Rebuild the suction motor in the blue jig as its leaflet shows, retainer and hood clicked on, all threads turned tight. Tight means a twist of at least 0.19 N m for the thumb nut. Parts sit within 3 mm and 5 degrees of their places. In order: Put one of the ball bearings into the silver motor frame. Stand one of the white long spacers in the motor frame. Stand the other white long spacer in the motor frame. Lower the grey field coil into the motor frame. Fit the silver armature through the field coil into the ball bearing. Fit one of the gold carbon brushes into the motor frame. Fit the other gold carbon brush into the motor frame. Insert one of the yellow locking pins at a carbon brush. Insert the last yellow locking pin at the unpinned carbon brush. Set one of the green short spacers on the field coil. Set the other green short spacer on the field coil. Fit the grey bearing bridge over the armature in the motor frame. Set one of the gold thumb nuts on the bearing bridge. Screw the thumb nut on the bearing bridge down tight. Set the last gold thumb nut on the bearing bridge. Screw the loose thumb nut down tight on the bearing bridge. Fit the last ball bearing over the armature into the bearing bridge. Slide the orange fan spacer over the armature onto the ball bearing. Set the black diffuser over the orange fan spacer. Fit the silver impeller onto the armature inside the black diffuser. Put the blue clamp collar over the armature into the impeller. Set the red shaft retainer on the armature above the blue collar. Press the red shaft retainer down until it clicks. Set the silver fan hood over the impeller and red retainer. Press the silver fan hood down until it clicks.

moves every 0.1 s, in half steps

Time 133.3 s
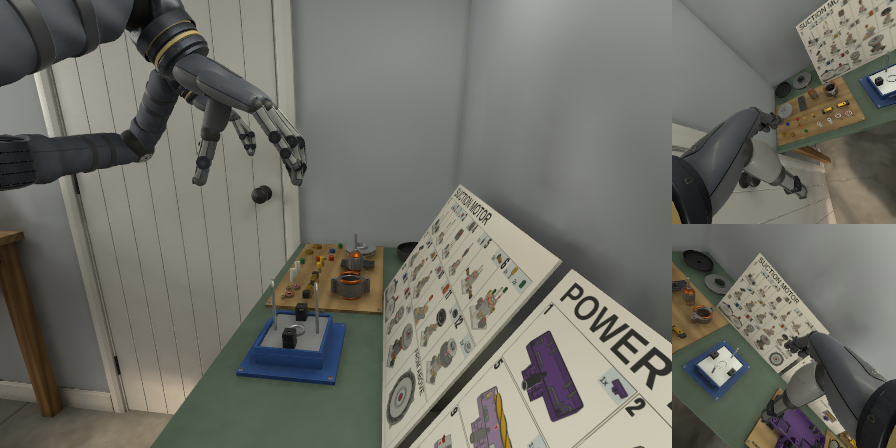C516 R472515357500600500599500513096t515488623i521606624m504606625r487607622l472604602e423502285 L431514462500600500401500487096t515512623i521394624m504394625r487393622l472396602e354512499

hold
R500494500 L500494500
R500482500e500482500 L500482500e500482500
R500466500e500464500 L500466500e500464500
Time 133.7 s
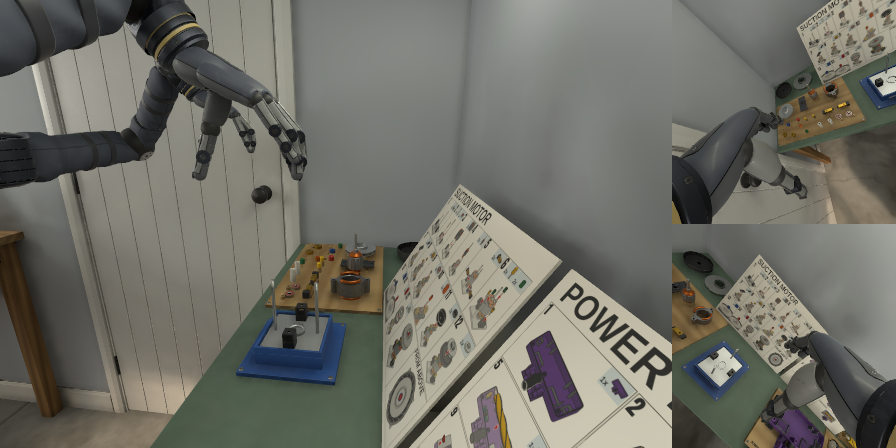C516 R472512357500600500599500513096t515488623i521606624m504606625r487607622l472604602e423501285 L431511462500600500401500487096t515512623i521394624m504394625r487393622l472396602e354511499

R498452499e500454500 L498452499e500454500
R498448499e499452502 L498448499e504454498
R498454499e499458502 L498452499e504460498
R500466500e500466500 L500466500e503468500
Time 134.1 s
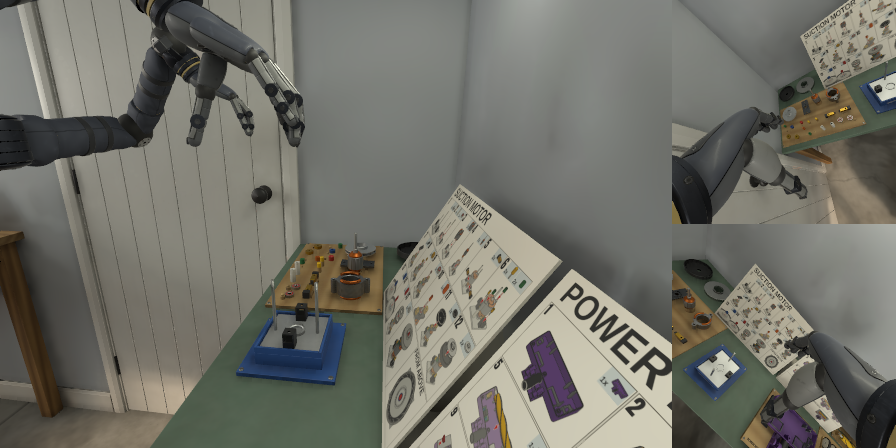C516 R471502357500600500599500513096t515488623i521606624m504606625r487607622l472604602e423491286 L431501462500600500401500487096t515512623i521394624m504394625r487393622l472396602e355501498

R500464500e500464500 L502466501e500464500
R500464500e500464500 L500466500e499464502
R500468500e501468498 L498468499e496466502
R500480500e501476496 L498480499e493472502
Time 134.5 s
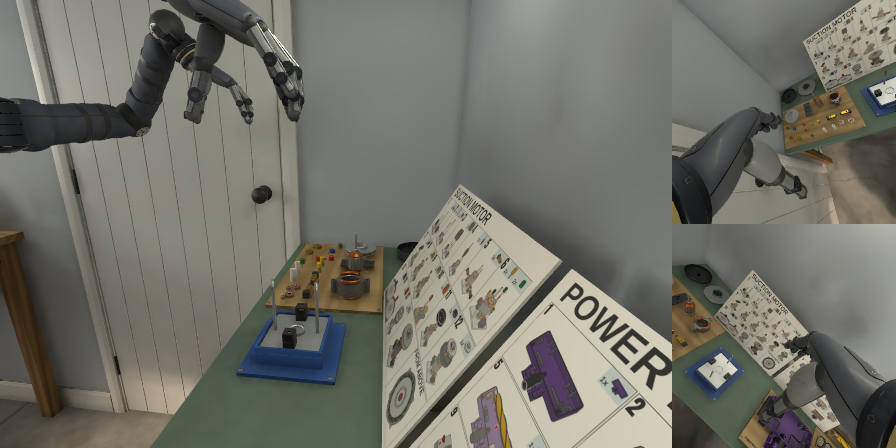C516 R472495357500600500599500513096t515488623i521606624m504606625r487607622l472604602e423484286 L431494462500600500401500487096t515512623i521394624m504394625r487393622l472396602e355494499

hold
hold
hold
hold
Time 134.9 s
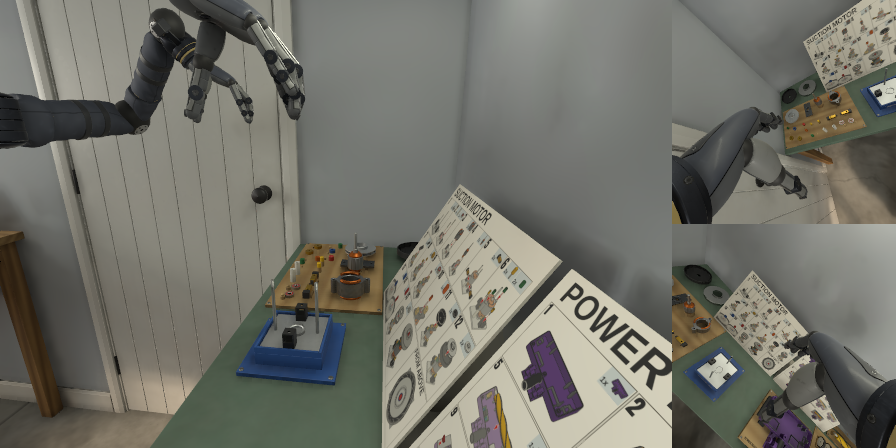C516 R472495357500600500599500513096t515488623i521606624m504606625r487607622l472604602e423482285 L431494462500600500401500487096t515512623i521394624m504394625r487393622l472396602e354492499

hold
B504500503
B515500511
B529501522
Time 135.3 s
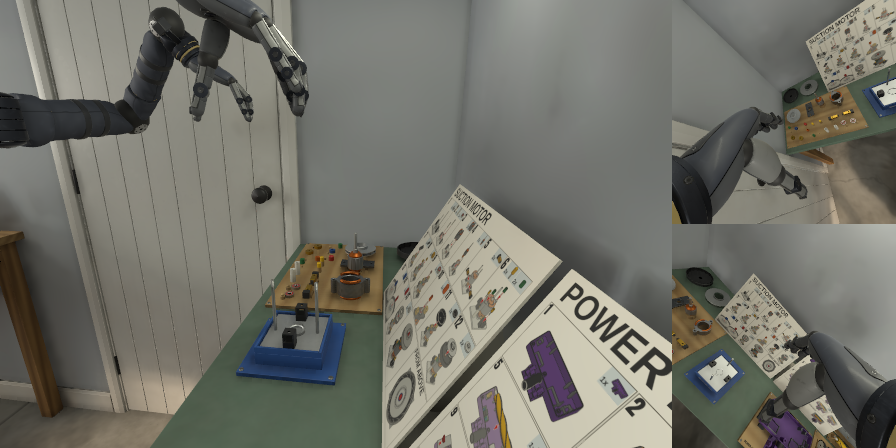C516 R474494360501600500599499515096t515488623i521606624m504606625r487607622l472604602e426482287 L431493464501600500401501485096t515512623i521394624m504394625r487393622l472396602e355492500

B543501532
R514508508 L514506508 B553502538
B559502542
L500502503 B560502543
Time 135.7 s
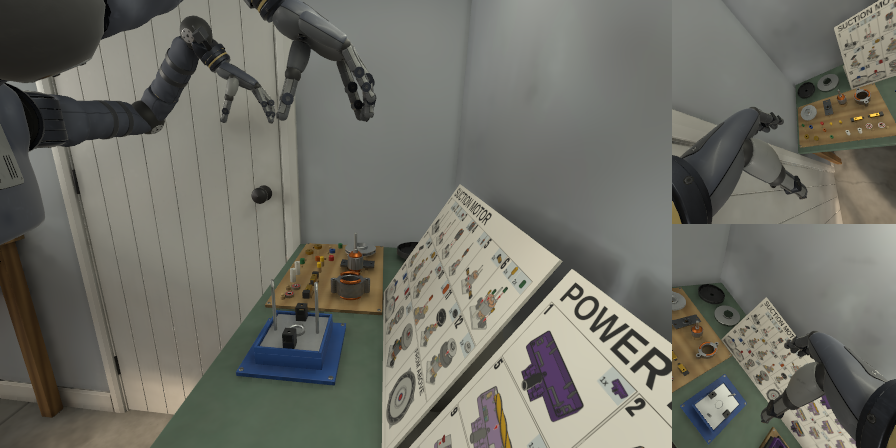C516 R498495383500600500597500526096t515488623i521606624m504606625r487607622l472604602e455482303 L443494482500600500404500474096t515512623i521394624m504394625r487393622l472396602e360492506

B557502540
B550502537
B539501530
B526501519
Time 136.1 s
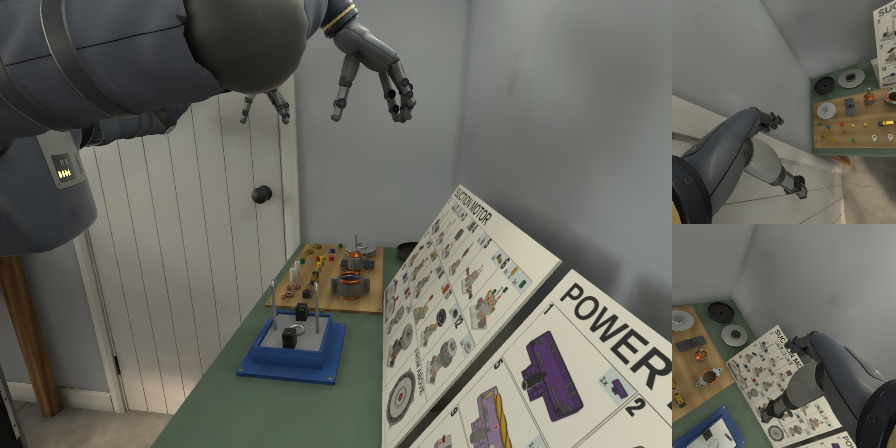C516 R514496405500600500593500536096t515488623i521606624m504606625r487607622l472604602e481482322 L450495497500600500407499464096t515512623i521394624m504394625r487393622l472396602e365492514

R493496492 L497496495 B512500508
L493494492 B503500494
B501500479
B502500464
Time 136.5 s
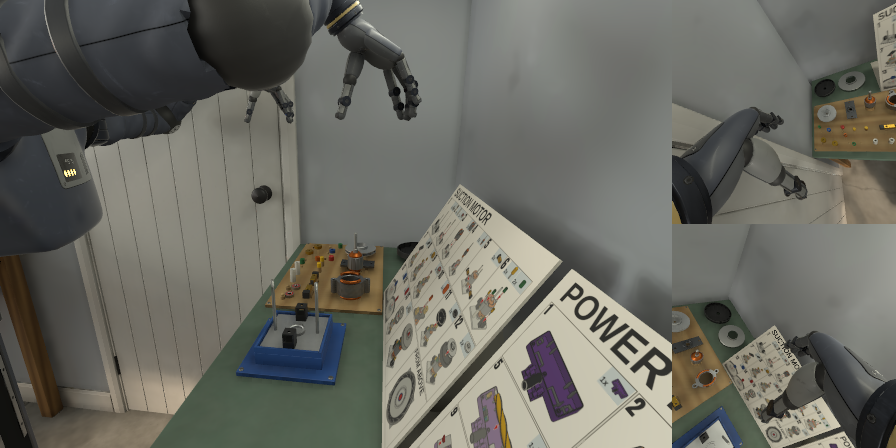C516 R515495400500600500594500533096t515488623i521606624m504606625r487607622l472604602e484482321 L454494495500600500406500467096t515512623i521394624m504394625r487393622l472396602e370492515

R505502497 L508500496 B504500450
B505500439
R505502497 B506500431
B507500427
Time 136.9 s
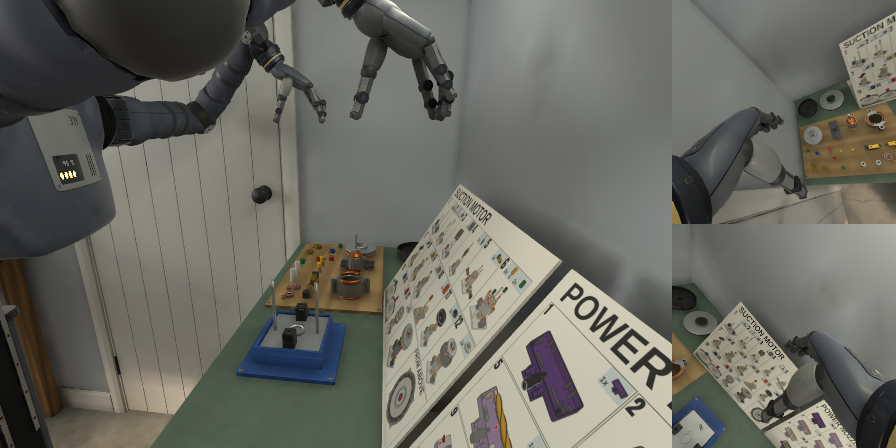C516 R521495373500600500599500515096t515488623i521606624m504606625r487607622l472604602e475482303 L478494477500600500401500485096t515512623i521394624m504394625r487393622l472396602e396492513

B507500426
L498498499 B506500429
B505500436
B505500445
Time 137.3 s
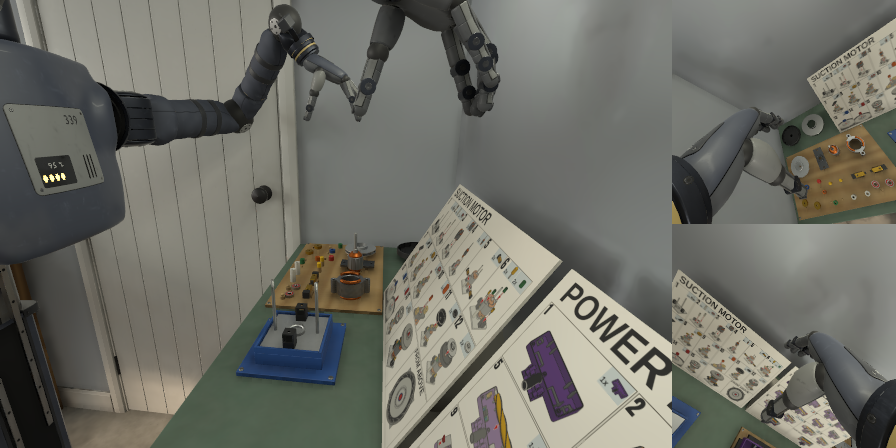C516 R520495342500600500600500495096t515488623i521606624m504606625r487607622l472604602e461482282 L499494453500600500400500505096t515512623i521394624m504394625r487393622l472396602e427492504

B504500458
R498498503 L496500502 B502500472
L496500505 B501500488
R497498508
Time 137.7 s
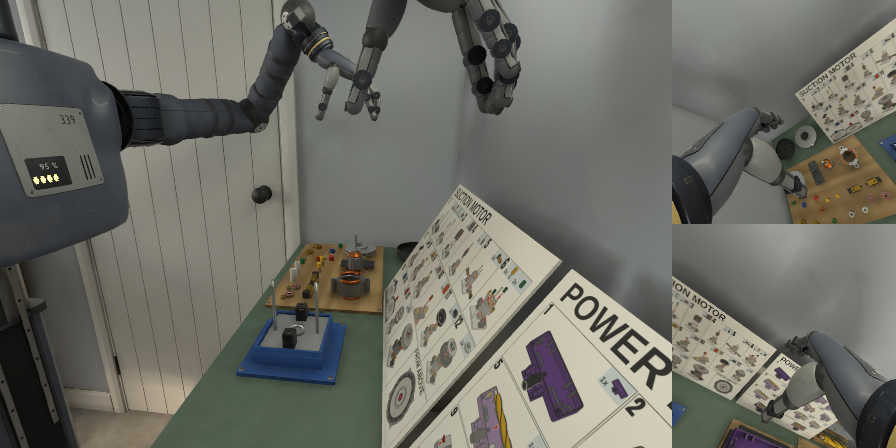C516 R518495332500600500599500488096t515488623i521606624m504606625r487607622l472604602e453482274 L505494444500600500401500512096t515512623i521394624m504394625r487393622l472396602e440492498

R499498507 L498500506
hold
hold
hold
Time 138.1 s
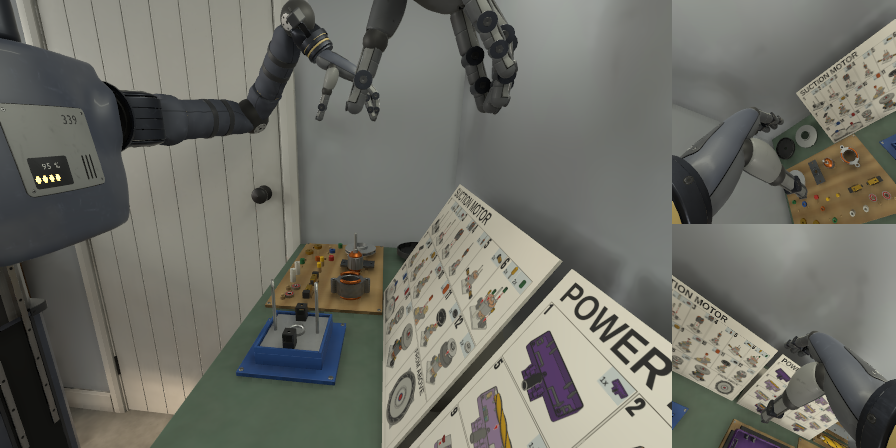C516 R518495333500600500599500488096t515488623i521606624m504606625r487607622l472604602e454482275 L505494445500600500401500512096t515512623i521394624m504394625r487393622l472396602e439492499

hold
hold
hold
hold
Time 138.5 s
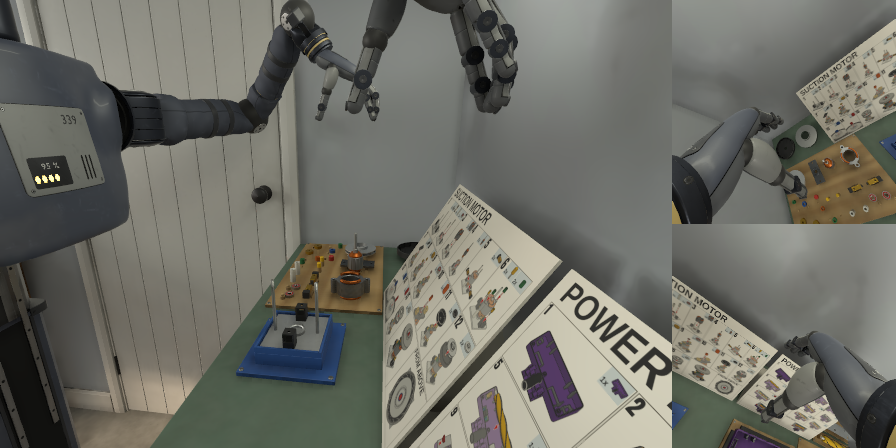C516 R518495333500600500599500488096t515488623i521606624m504606625r487607622l472604602e454482275 L505494445500600500401500512096t515512623i521394624m504394625r487393622l472396602e439492499

Li498500500m500512501r500507501l500501500
Li496500500m500543488r500533498l502518507
Li495500500m501558464r501561474l505549500
Lm502544455r502555453l507562474
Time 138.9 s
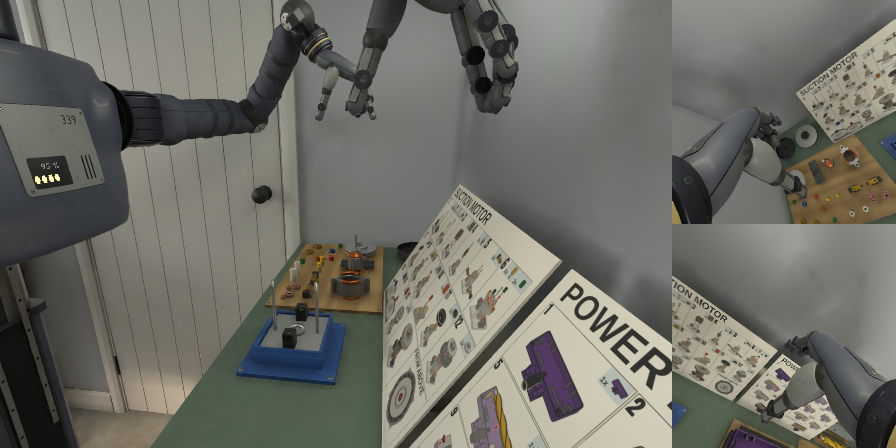C516 R518495333500600500599500488096t515488623i521606624m504606625r487607622l472604602e454482275 L505494444500600500401500512076t515512623i517395624m505446602r490443609l475432608e439492499

Li498500500m502520465r500530452l504544454
Lm501505485r500508472l502516461
Lm500502493r501501488l500501483
Lm500500495l501500496
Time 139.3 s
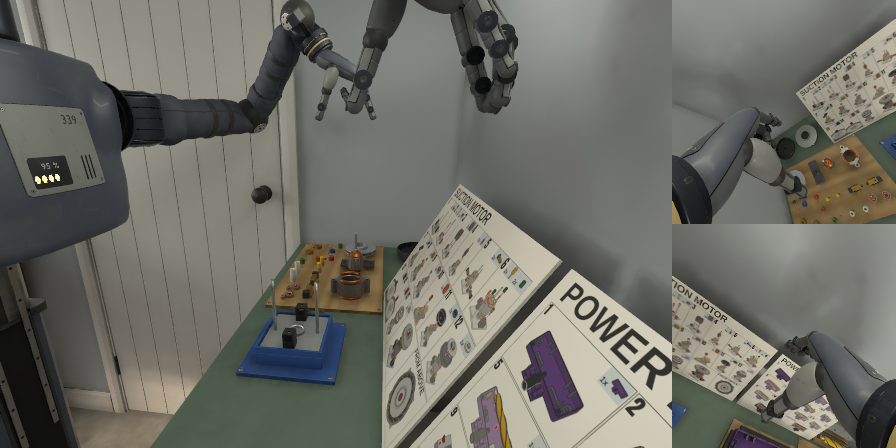C516 R518495333500600500599500488096t515488623i521606624m504606625r487607622l472604602e454482275 L505494444500600500401500512071t515512623i515395624m506457577r489460569l478462564e439492499

R496506499505502504500 L494508498500506500500t500493501i500507501r501499497l501499496
R487520500511508511500 L482526496500518500500t500488501i500511501
R478542503521516522500 L469546494500534500500t500487501i500512501r500500499
R464562507534524534500 L457562489500550500500t500489498i500514492l500500499
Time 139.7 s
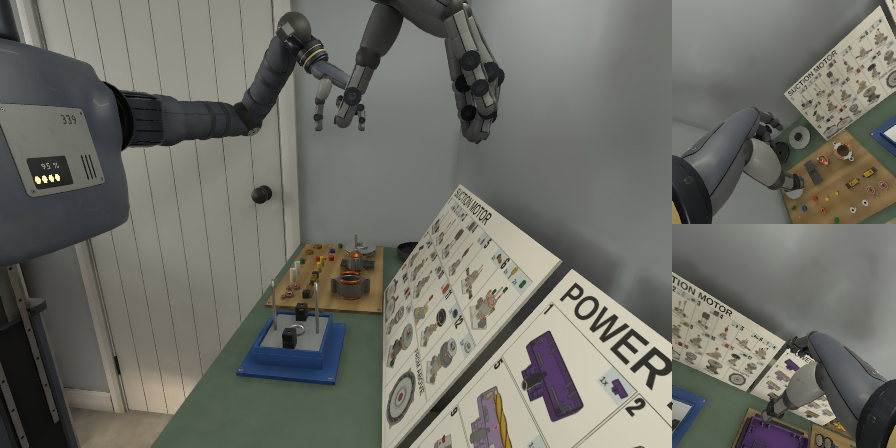C516 R515501334489599512597513481096t515488623i521606624m504606625r487607622l472604602e453485274 L500501443500600500404500529053t515500624i516407625m506456574r490460566l479461560e434494502

R453572511541530542500e492548478 L454570487500562500500t500489492i500514487
R450568514541530542500e487540474 L454570487499568502500t500487483i500512483
R447562522539532544500e487540477 L457564487499570502500t501490485i501510489
R441560530542536551500 L460560489497570500500t501490489i501508495
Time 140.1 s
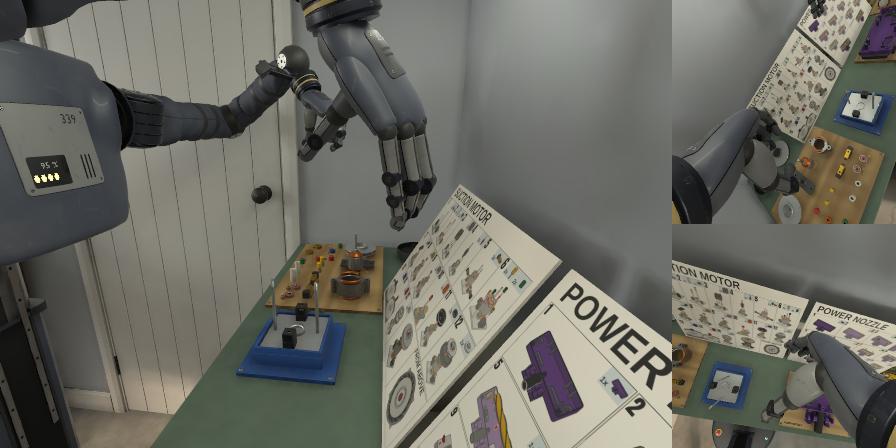C516 R502515339466582546581550469096t515488623i521606624m504606625r487607622l472604602e451495269 L491515441499600501430499571029t516485609i516425608m506456574r490460566l479461560e421496507

R436556539541538555500 L465556490498570499500t500496496i500503499
R433548546538538558500 L468554492500570500500t500496499i500503500
R431538555538538558500 L469554491500570500500
R432528561535538558500 L471554492499570502500t501488497i502512496m500500498r500500498l500500498
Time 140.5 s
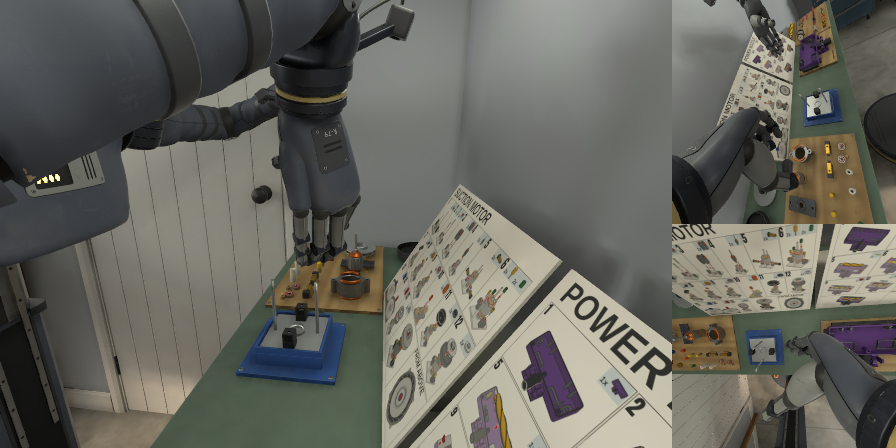C516 R488523351456547576542586471096t515488623i521606624m504606625r487607622l472604602e448508266 L484527439500600500474500597022t516480606i517429607m506456574r490460566l479461560e418497508

R431518565534536560500 L475554493500570500500t500498500i500502500m500501500r500499500l501500500
R430506572534536563500 L478556495500570500500t501489497i502510496m500500499r500500498l500500499
R430494579535536566500 L481556495500568500500t500504501i499494502m500500502r500500501l500500501
R429478584537536570500 L484556495500568500500m500500501
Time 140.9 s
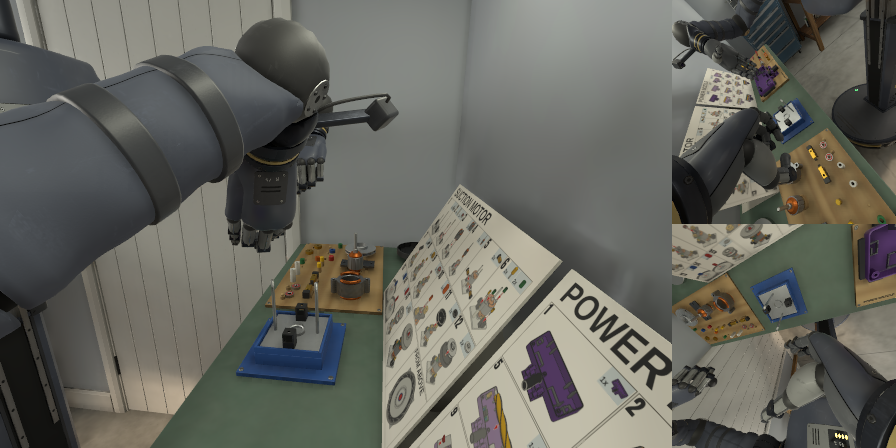C516 R473522368467507594492599490096t515488623i521606624m504606625r487607622l472604602e444521266 L479539437500600500524500597013t517473605i518433606m506456574r490460565l478461559e425502506

R432462584540536572500 L485558496500570500500e547522479
R439444577543538572500 L485558496500570500500e546522478
R455430564545538572500 L488558496500570500500e547532473
R474420546547540573500 L488562496500570500500e546536470
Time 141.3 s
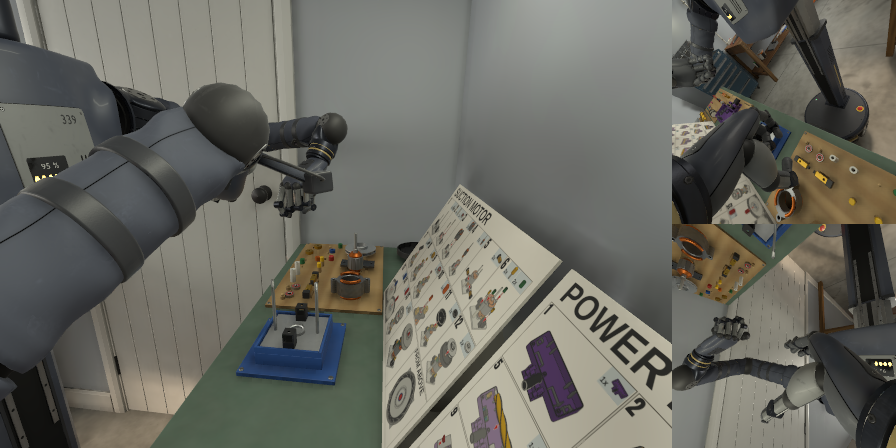C516 R463508383501467594445579528096t515488623i521606624m504606625r487607622l472604602e439533268 L476552437499600500569501572020t517478606i517429608m506457574r490460566l478461560e434508501

R498420522548542571500e465540493 L490564497500568500500
R522430497548542568500 L492564497501568498500
R544448473546544567500 L494568498501568498500
R562472454545544569500 L494572498500570500500
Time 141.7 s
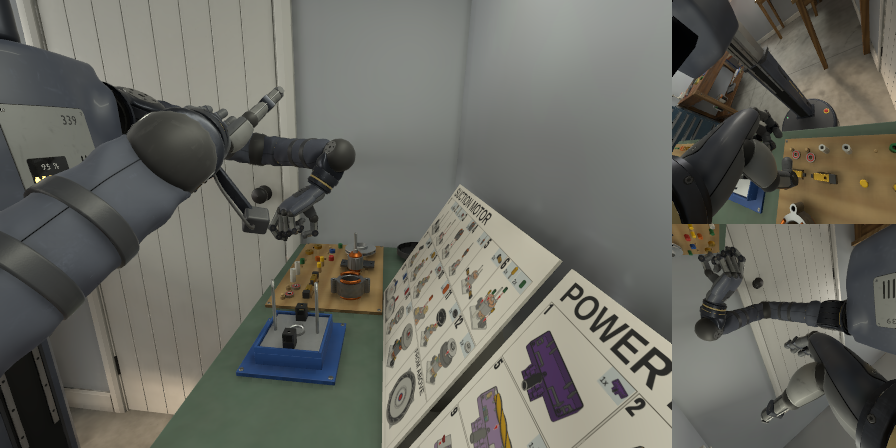C516 R471495380550452572432529567096t515488623i521606624m504606625r487607622l472604602e431541266 L475566436500600500596500529020t517478606i517429608m506457574r490460566l478461560e443515494

R571498439547542570500 L495578496500568500500e533522468
R573522430547540570500 L495584496500566500500e536508467
R564542428545536569500 L498580499500558500500e532502472
R553558432544532567500 L500564500500542500500
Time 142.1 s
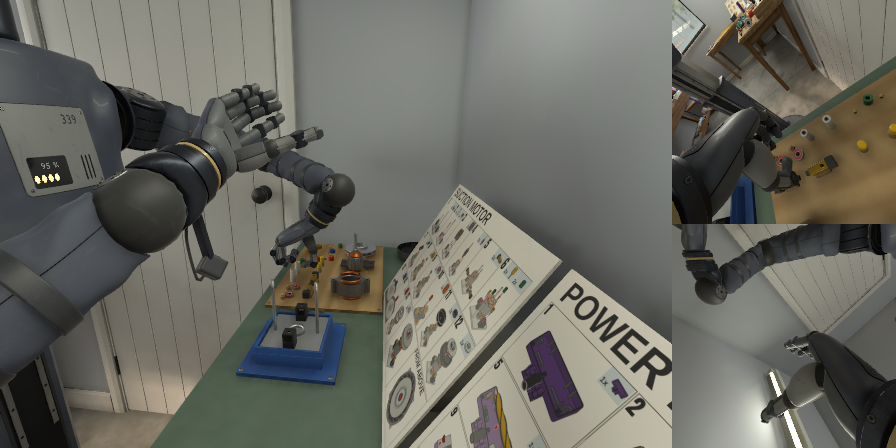C516 R486501364587471539453471583096t515488623i521606624m504606625r487607622l472604602e418548263 L474583436499600500599501485020t517478606i517429608m506457574r490460566l478461560e450518487

R541570435544528563500 L500540500501524498500
R529576441543528559500 L497518500500510500500
R516582444545526556500
R505588445548526556500
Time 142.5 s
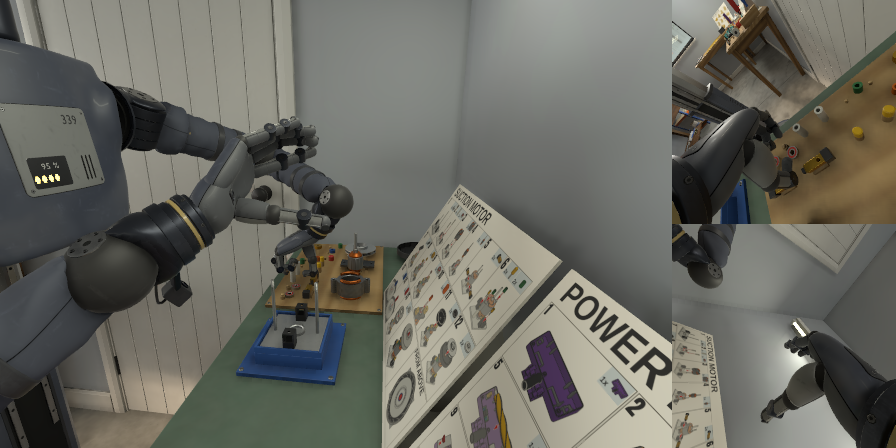C516 R492519351598503517490432572096t515488623i521606624m504606625r487607622l472604602e401560268 L474587436499600500597501477020t517478606i517429608m506457574r490460566l478461560e451520485

R494594447549528554500
R483594451550528552500e386550573
R470594454553530549500e380540584
R461590456552532547500e376528596
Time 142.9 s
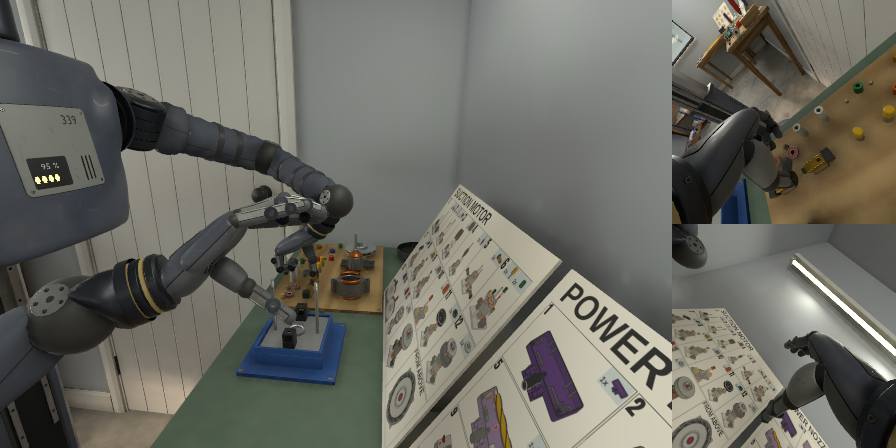C516 R487541340593537506532414539096t515488623i521606624m504606625r487607622l472604602e377571282 L474587436499600500597501478020t517478606i517429608m506457574r490460566l478461560e451520485

R453588460551532542500e375514607
R444582464547532540500e378498610
R444572468542532533500e397484589
R449558475535528527500e421478558
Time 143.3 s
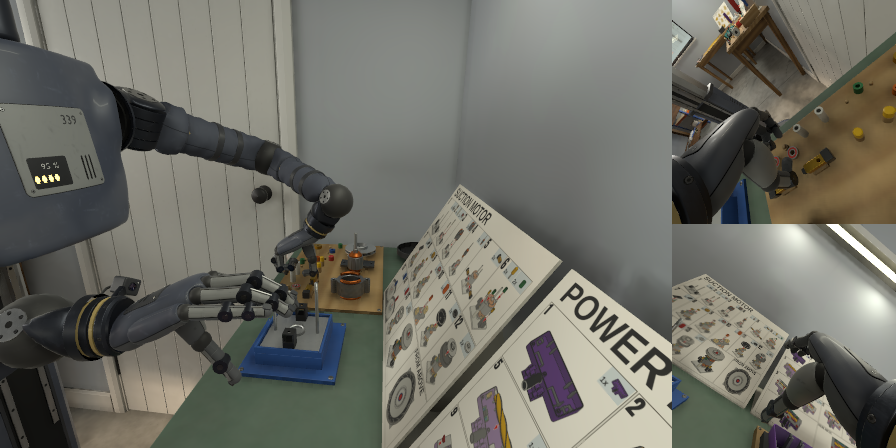C516 R475558332580559503559420500096t515488623i521606624m504606625r487607622l472604602e352571303 L474587436499600500597501478020t517478606i517429608m506457574r490460566l478461560e451520485

R461540482525522520500e449480529
R481520492e479490507
R497506500e499500494
R502502501
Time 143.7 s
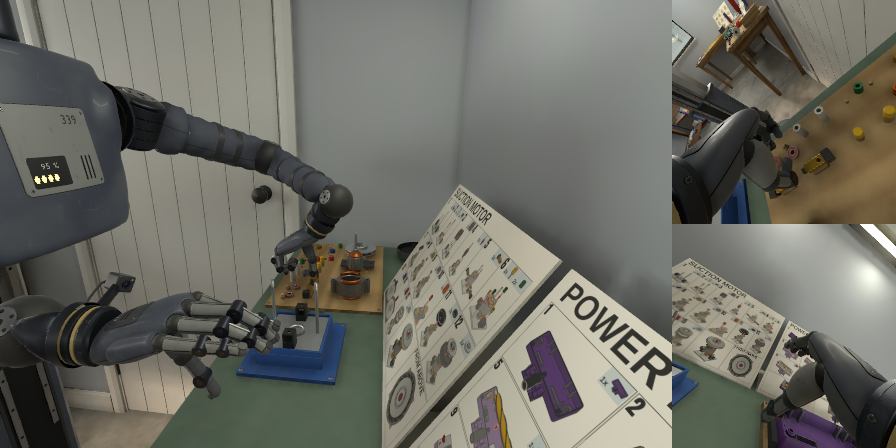C516 R472563331577564502564424489096t515488623i521606624m504606625r487607622l472604602e345568306 L474587436499600500597501478020t517478606i517429608m506457574r490460566l478461560e451520485

hold
hold
L500514500500500497500
L501528498
L501532498
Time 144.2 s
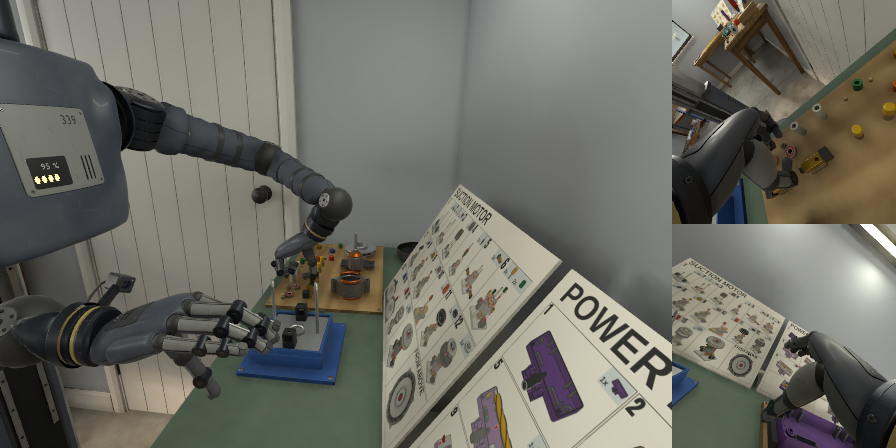C516 R472563331577564502564424489096t515488623i521606624m504606625r487607622l472604602e345569306 L474590436500600500597500478020t517478606i517429608m506457574r490460566l478461560e451521485

L501528498
L500526500
L500522500
L500514500
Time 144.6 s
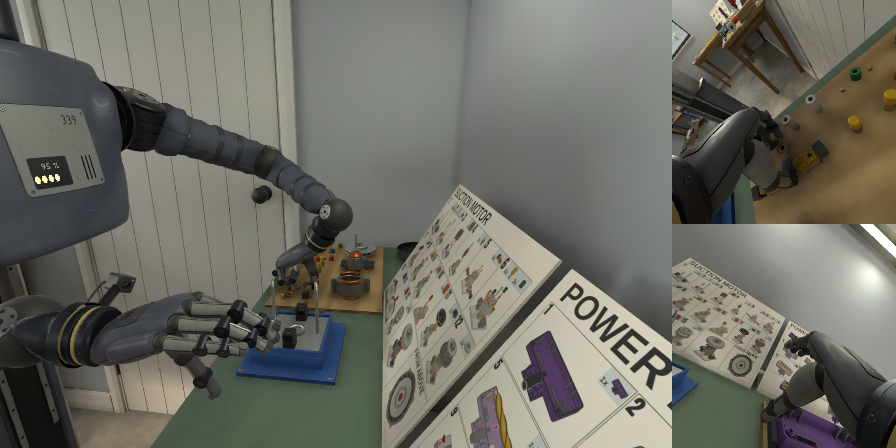C516 R472563331577564502564424489096t515488623i521606624m504606625r487607622l472604602e345569306 L474595436500600500597500478020t517478606i517429607m506457574r490460566l478461560e451524483

hold
L500504500
hold
Lt500496501i500503502
Li500504501
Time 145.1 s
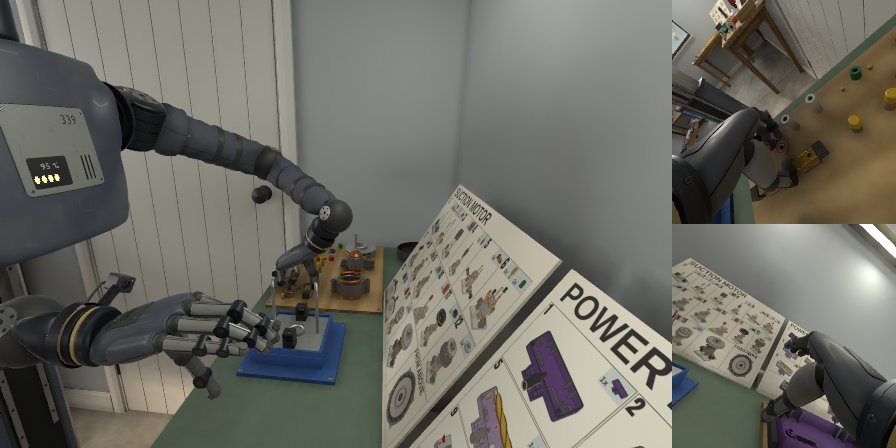C516 R472563331577564502564424489096t515488623i521606624m504606625r487607622l472604602e345569306 L474595436500600500597500477019t517477606i517429607m506457574r490460566l478461560e451524483

Lt500496500
L502506501498498499500t500497500i500504501
Li500504501
L502504501500498500500t500498500
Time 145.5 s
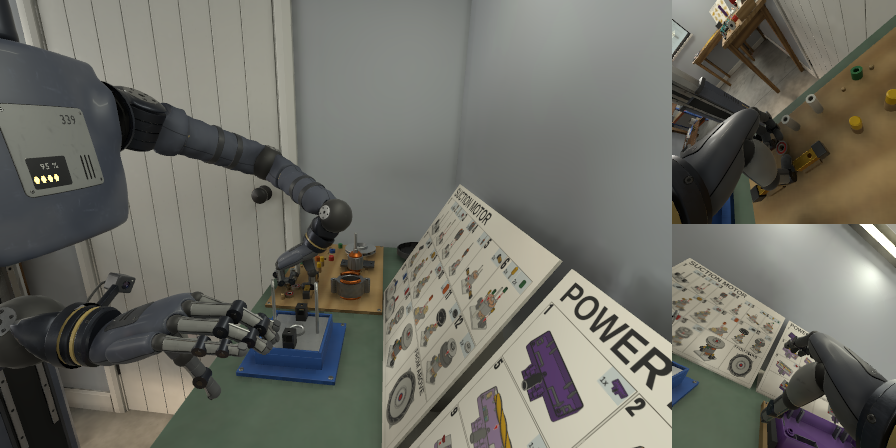C516 R471563331577564502564424489096t515488623i521606624m504606625r487607622l472604602e345569306 L474595436501600500598499478013t517473606i517434607m506457574r490460566l478461560e451524484

Lt501497500i501504501
L503506500500498500500t501497500i501504501
Lt500497500i500504501
Lt500497500i500504501
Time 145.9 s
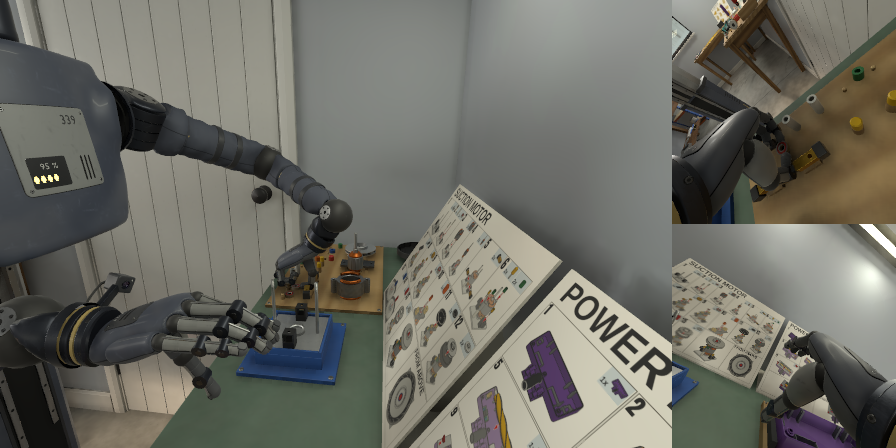C516 R471562331577564502564424489096t515488623i521606624m504606625r487607622l472604602e345569306 L474595436500600500598500479008t517471606i518437607m506457574r490460566l478461560e451524484

L502506501501498498500t500500499i500501500
Lt500498499i500502499m500500497r500500497l501500497
hold
L503504500t500496499i500504499m500500497r500500497
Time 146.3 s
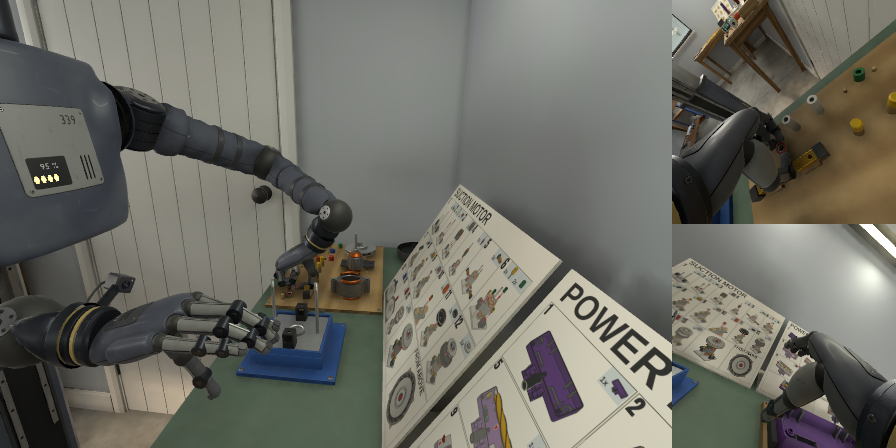C516 R472563331577564502564424489096t515488623i521606624m504606625r487607622l472604602e345569306 L474595436501600501598500480008t517470606i518437607m506457572r490460564l479461557e451524484

Lt501497499m500500497r500500497l501500498
Lm500500497l500500498
L500496500m500500497r500500497l500500498
L500488500m500500497r500499497l500500498
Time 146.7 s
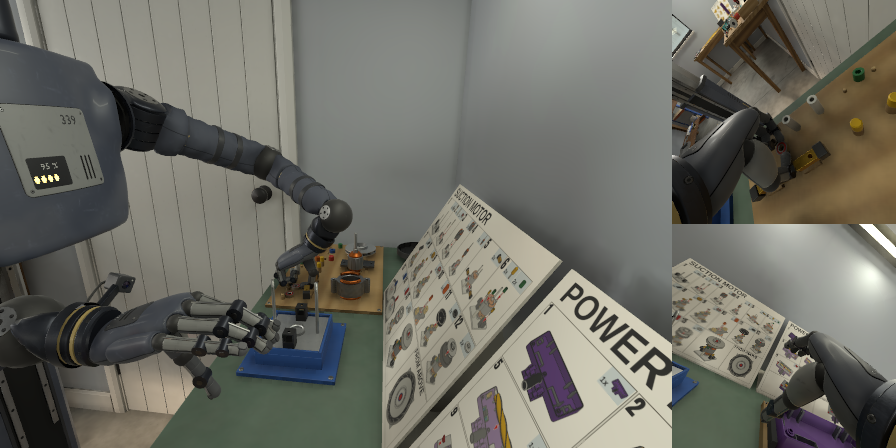C516 R472563331577564502564424489096t515488623i521606624m504606625r487607622l472604602e345569306 L474595436501600501598499480008t518470606i518437607m506457568r490460561l479461555e451524484

L501476498
L501464496m500499497l500499498
L501444483
L502426466r500499499e521468493
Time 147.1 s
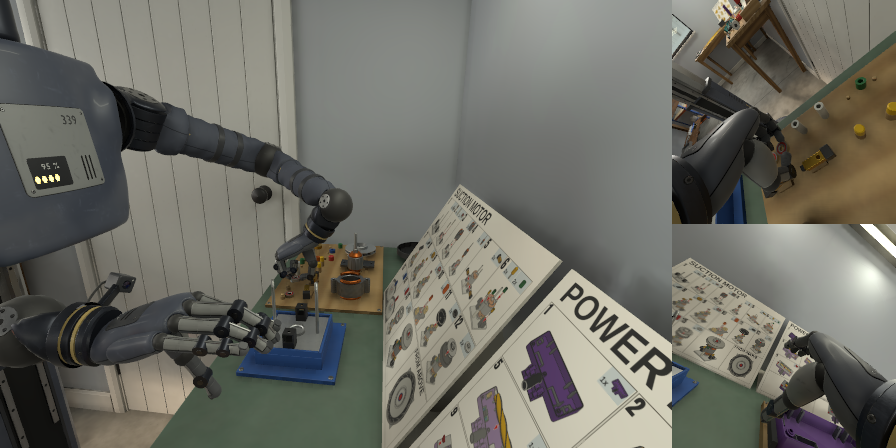C516 R472562331577564502564424489096t515488623i521606624m504606625r487607622l472604602e345569306 L474587434501600500598499480008t518470606i518437608m506456565r490459558l478460553e452521485

L506422441500498500500e539458477
L508430419e552456460
L507444404499498502500e557472441
L508454397499496502500e557476431
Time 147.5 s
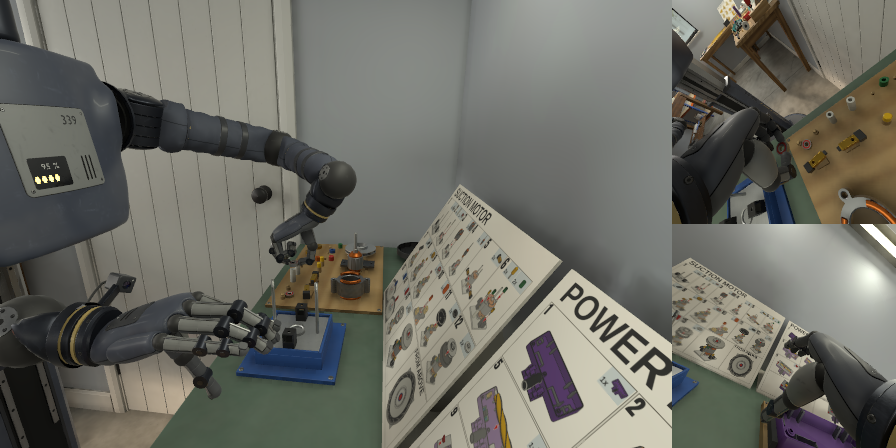C516 R472563331577564502564424489096t515488623i521606624m504606625r487607622l472604602e345569306 L475573419501600500598499481008t518470606i518437608m506456565r490458558l478460553e461513477

L509460392e555474424
L509464392500496500500e551480416
L509466392e544490412
L507470394e537494412
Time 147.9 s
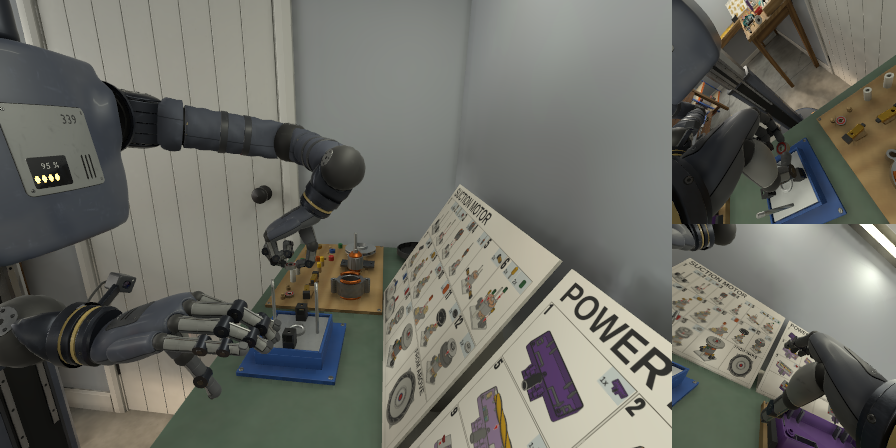C516 R472563331577564502564424489096t515488623i521606624m504606625r487607622l472604602e345568306 L477565396500600501599500484008t518470606i518437608m506456565r490458558l478460553e472509459

L509484392498498499500e532498405
L509508395498496499500e523508406
L506544415e511526422
L505574442e501538440
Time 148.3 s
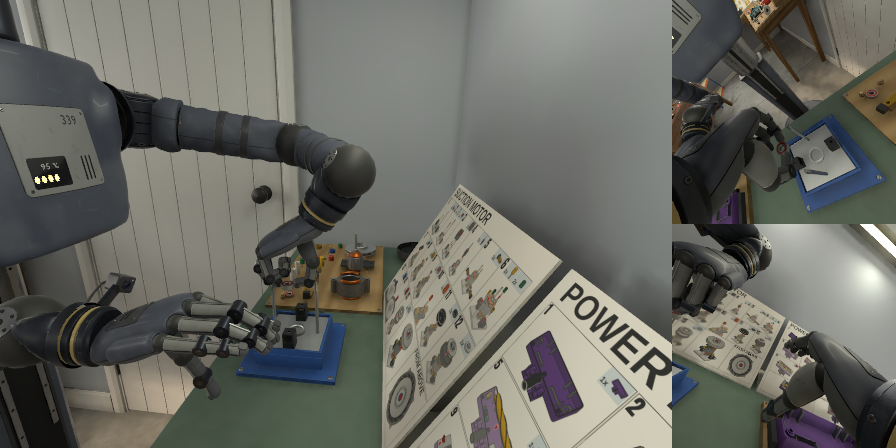C516 R472563331577564502564424489096t515488623i521606624m504606625r487607622l472604602e345569306 L479566374501600501599499486008t518470606i518437608m506456565r490458558l478460553e477511439

L502576471t499497498r499499499l500499500e495538468
L502558491e495528483
L500530500
hold
